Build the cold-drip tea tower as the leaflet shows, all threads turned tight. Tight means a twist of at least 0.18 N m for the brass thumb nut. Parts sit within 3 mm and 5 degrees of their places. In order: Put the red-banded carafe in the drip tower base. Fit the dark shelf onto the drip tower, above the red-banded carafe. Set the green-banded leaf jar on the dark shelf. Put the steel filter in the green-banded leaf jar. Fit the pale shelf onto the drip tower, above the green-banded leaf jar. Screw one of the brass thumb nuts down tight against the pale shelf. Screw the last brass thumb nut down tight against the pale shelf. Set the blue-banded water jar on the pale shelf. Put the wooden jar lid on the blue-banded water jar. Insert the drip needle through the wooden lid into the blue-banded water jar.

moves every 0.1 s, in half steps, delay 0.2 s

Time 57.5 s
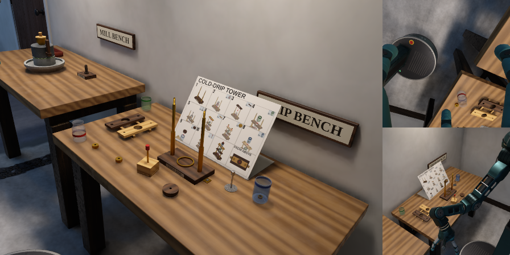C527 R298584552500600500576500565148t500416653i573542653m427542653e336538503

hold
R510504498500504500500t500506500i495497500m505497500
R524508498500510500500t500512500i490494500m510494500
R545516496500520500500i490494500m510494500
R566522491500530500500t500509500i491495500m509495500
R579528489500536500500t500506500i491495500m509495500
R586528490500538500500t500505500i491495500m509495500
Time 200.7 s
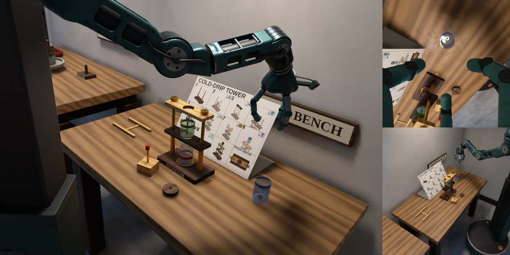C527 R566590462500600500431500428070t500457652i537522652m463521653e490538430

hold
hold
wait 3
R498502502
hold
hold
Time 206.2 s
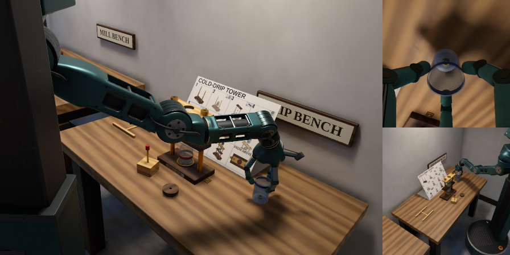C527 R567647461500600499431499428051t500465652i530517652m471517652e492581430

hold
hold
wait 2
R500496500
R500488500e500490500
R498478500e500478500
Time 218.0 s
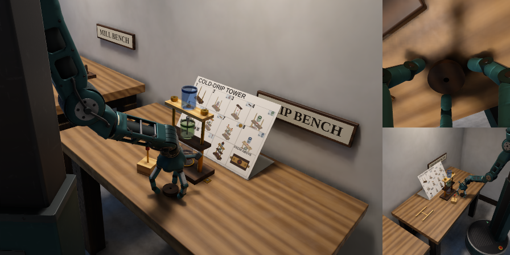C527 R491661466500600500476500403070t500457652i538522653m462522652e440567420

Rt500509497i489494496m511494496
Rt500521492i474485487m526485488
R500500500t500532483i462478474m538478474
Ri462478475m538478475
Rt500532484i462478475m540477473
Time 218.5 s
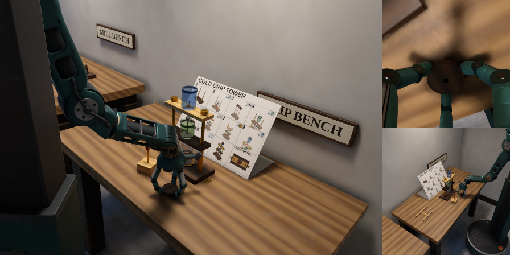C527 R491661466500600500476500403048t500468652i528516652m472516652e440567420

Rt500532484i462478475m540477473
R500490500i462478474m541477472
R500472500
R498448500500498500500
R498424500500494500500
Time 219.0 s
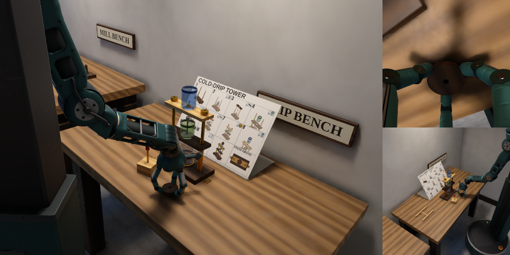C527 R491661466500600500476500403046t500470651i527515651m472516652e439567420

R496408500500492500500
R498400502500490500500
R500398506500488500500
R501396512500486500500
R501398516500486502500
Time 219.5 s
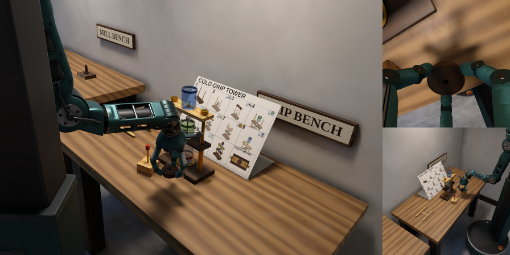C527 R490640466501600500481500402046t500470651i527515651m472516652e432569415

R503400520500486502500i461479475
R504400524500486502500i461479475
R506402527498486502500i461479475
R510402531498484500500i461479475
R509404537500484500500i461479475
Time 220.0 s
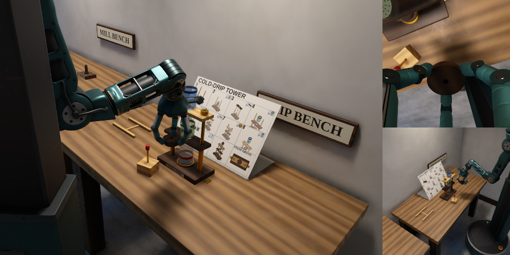C527 R491612470500600500494500400046t500470651i527515651m472516652e435568417

R511406543500484502500i461480475
R514410549500484502500i461480475
R518414555500484500500i461480475
R520422562500482500500i461480475
R521434570500482502500i461480475
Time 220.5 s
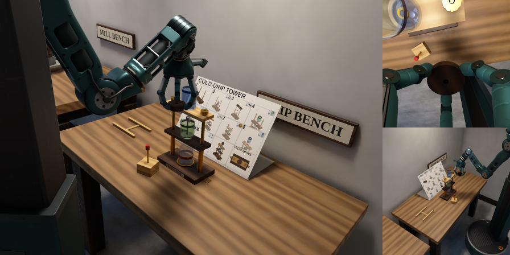C527 R494587481500600500509500400046t500470651i527515651m472516652e449562429

R526448578500484502500i461480475
R527476576500486500500i461480475
R523508566502488498500i461480475m541477471
R517528541502492500500i461480475
R507530519i461480475
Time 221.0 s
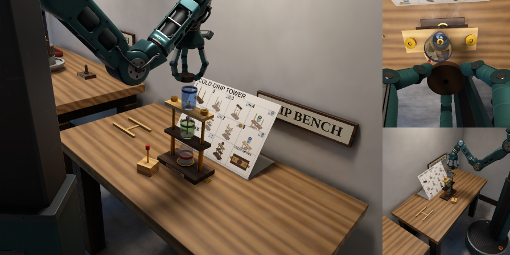C527 R500571500500600499524499403046t500470651i527515651m472516652e463549446

R502522504i461481475
R500512498i461481475
Ri461481475
Ri460481475
R500500500500500498500i460481475
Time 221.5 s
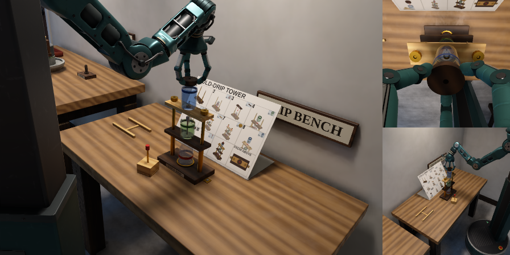C527 R502577505500600500527500404046t500470651i527515651m472516652e464547448

Ri460481475
Ri460481475
R500502500i460481475
R502506502i460481475
R502510502i460481475
R502510502i460482475m541477471
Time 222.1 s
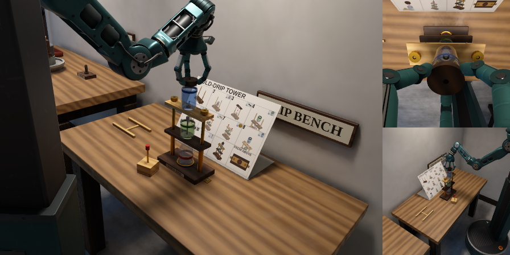C527 R502577505501600500527500404046t500470651i527515651m472516652e463548448

R500512500i460482475m541476471
R500510500500500502500i460482475
R500510498i460482475
R500510500500500502500i460482475m542476470
R500512500i460482475
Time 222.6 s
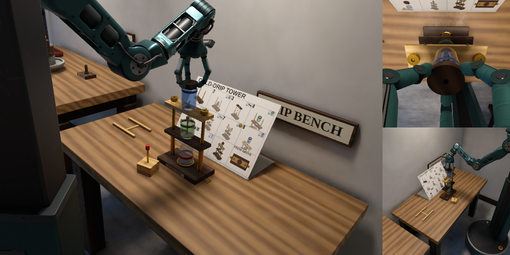C527 R503580506500600500527500404046t500470651i527515651m472516652e463548447

R500516500498500502500t500531484i460482475m541477471
R500520500i460482475
R500522500i460482476
R500518500i460482476
R500520500i461483476m541477472
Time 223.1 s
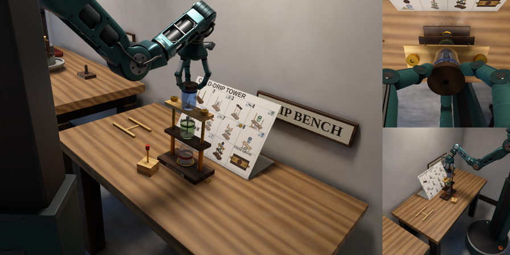C527 R503582506499600500527500404045t500470651i526515651m471517652e463548447

R500524500i461483476
R500528500i461483476
R500532500t500531484i462478474m540477474
R500536498
R504504504500500500500
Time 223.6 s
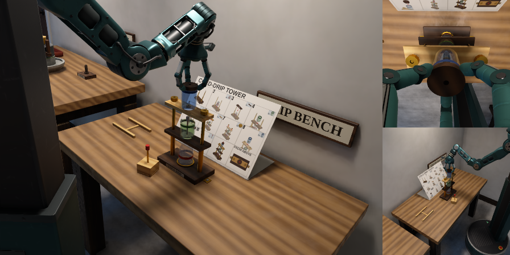C527 R503583506499600500528500404045t500471651i526515651m471517651e463548447

hold
hold
hold
hold
hold
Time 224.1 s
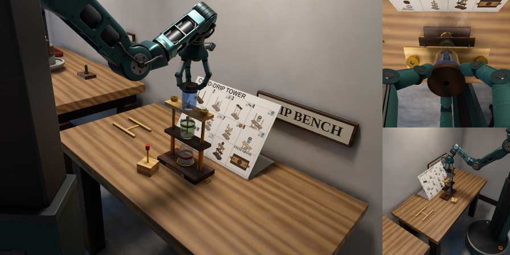C527 R503583506499600500528500404045t500471651i526515651m471517651e463548447

R502504502t500521491i474485486m529483486
R502502502t500505498i493496498m508496498
R502502502500500500500t500499500i501500500m500500501
R502498502t500499500m499500500
R500486502t500498500i501501500m499500500
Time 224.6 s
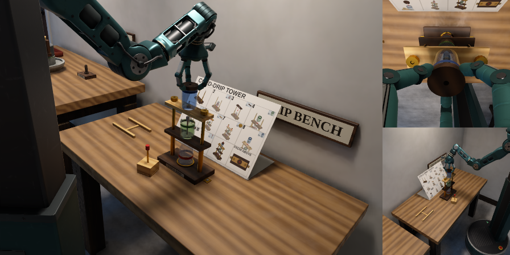C527 R503583506499600500528500404046t500471651i526515651m470517651e463548447

R498470502t500498500i501501500m499500500
R490456495t500492500i507504500m495503500
R477450488500498500500t500491501i508505501m494503500
R450462476500496500500m496502501
R428484465500492500500t500496501
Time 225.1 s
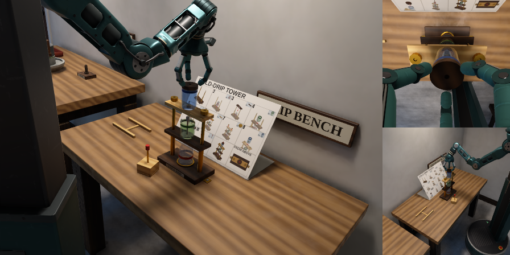C527 R502577506499600500528500404054t500466651i529517651m467519652e464547448

R419514462500488500500
R420540468498484500500
R430564475498482500500
R441580482500480500500
R455588489500478500500t500499500
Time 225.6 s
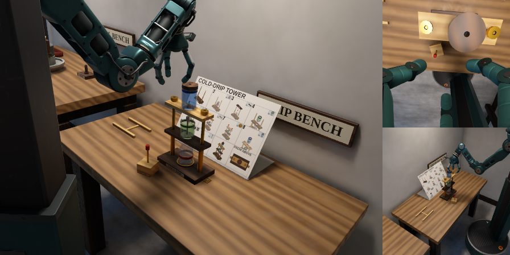C527 R485576498500600500536500407067t500459652i536521652m463521653e454556442

R464592495500478500500
R470594498500478500500
R474596500500476500500
R480596503500476500500
R486596505502476500500
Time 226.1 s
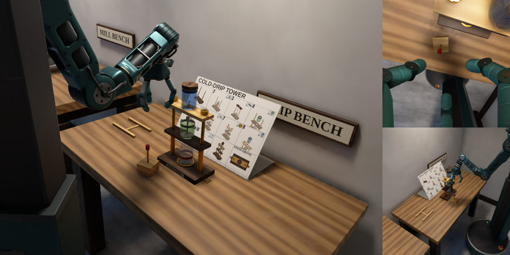C527 R473599495500600500554500416067t500458652i536521652m463521653e442564433

R490590505502478500500
R492576505500482500500
R496554504500488498500
R498536502
R500518500502498500500
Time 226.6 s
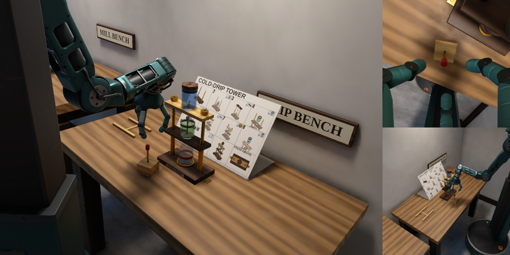C527 R469624496500600500570500429067t500458652i536521652m463521653e440564432

R500504500
hold
hold
R496510496t500502500i498499500m503498500
R494522494498500500500t500508500i493496500m508496500
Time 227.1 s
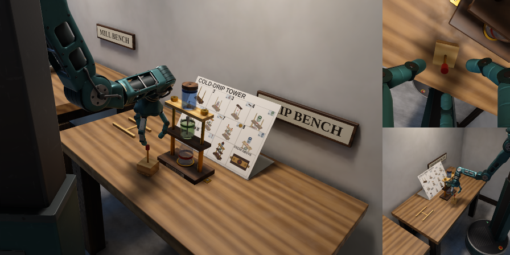C527 R468629497500600501572500431067t500458652i536521652m463521653e440564432

R494532494t500511500i490494500m511494500
R498536498t500511500i490494500m511494500
R500534500t500508500m506496499
R500524500t500508498i489494497m511493496
R500512500t500501500i499499500m502499500
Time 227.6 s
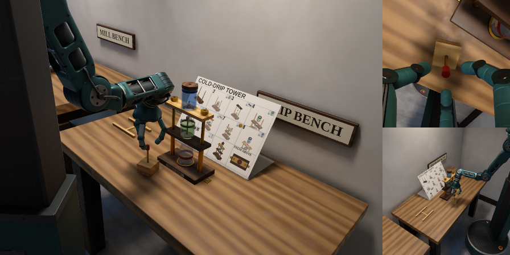C527 R467635495500600500572500431047t500468652i528516652m473516653e440564432

Rt500501500i498499500m502499500
Rt500512496i485492494m514492494
Rt500500501i500500501m499500501
Rt500501500i499499500m502499500
Rt500496503i505503504m495503504
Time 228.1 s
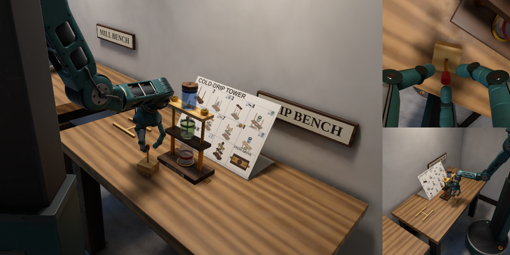C527 R468638496500600500572500431031t500475651i520512651m481511651e441564433

Rt500505501i497498502m503498502
Rt500510501i492495501m508495501
Rt500512500i491495500m509495500
Rt500505500i495497500m505497500
Ri498499499m502499499
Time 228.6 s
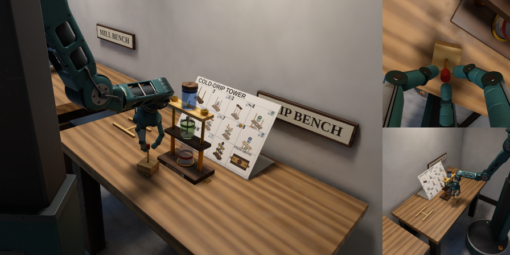C527 R468638496500600500572500431021t500480653i516509653m484509653e441564433

Rt500505497i492495495m507496495
Rt500510494i486492491m513493491
Rt500513493i483490489m516491490
Ri484491490
Rt500510495i487492492m512493493
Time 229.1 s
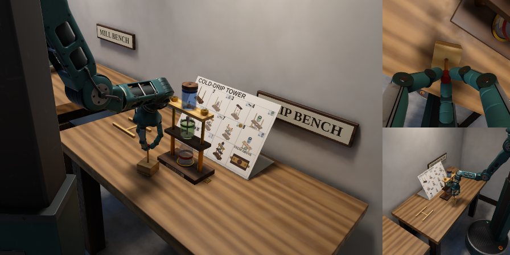C527 R468638495500600500572500431010t500485652i512507652m489506652e441564433

R500496500t500508496i489494494m509495495
R500480500
R500462500
R502442502500502500500
R502424504500506502500
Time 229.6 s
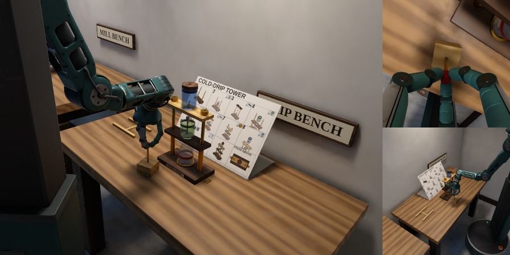C527 R468636496501600500572500431010t500486652i511507652m489506651e440564433

R507410513498516502500m510494494
R513406521498526500500t500510495i487492492m512493493
R516402527500532500500t500511494i485491491m513492492
R520402528500534500500t500512494m514492492
R522402528500534500500
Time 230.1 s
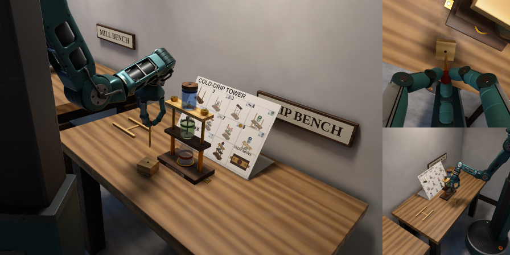C527 R469613499500600500561500421010t500486652i511507652m490506651e440564433

R522402528500534500500
R522402528500534500500
R524404528498534500500t500508496i489493494m509495495
R528404526498532500500i489493494
R530404524500532500500i489493494
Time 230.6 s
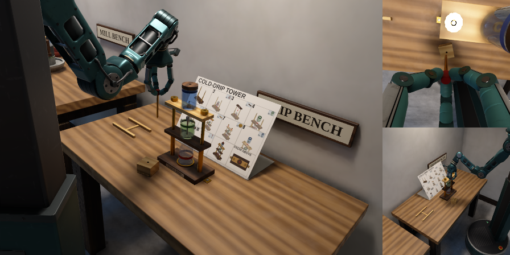C527 R476587506500600500533500406009t500486652i511507652m490506651e446560441

R535404521500532500500i489493494
R537404519500530500500
R543406513500530500500
R548412507500530500500
R557424494500530500500
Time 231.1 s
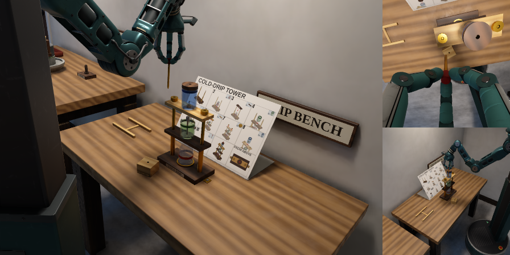C527 R485561512500600500504500400010t500486652i512507652m489506651e455548454

R563440483500528500500
R560474470500524498500
R551506466500520498500
R530524474500512500500
R509528489
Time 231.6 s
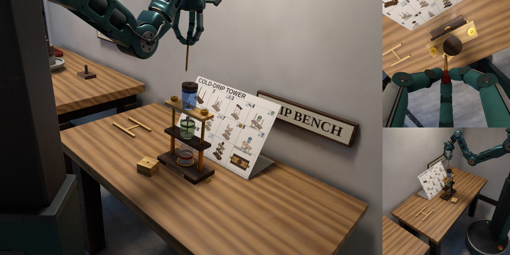C527 R500546508500600500479500402010t500486652i512507652m489506651e466537459

R500520498
hold
hold
hold
hold
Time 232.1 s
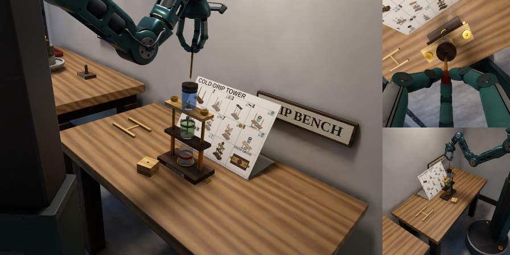C527 R503551506499600500475500403010t500486652i512507652m489506651e466540455

R498504498498500500500
R496508498
R496510500
R498510500
R500510498
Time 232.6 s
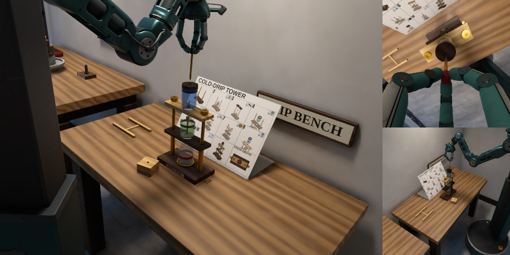C527 R502552506500600499476499403010t500486652i512507652m489506651e466540455

R500510498
R500510500
R500510500
R500508500
R500510500i489492493
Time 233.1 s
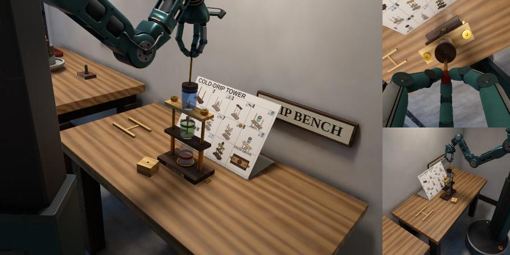C527 R502555505500600499476499403010t500486652i512507652m489506651e465542454

R498510500
R498510500
hold
Ri489492494
Ri489492494
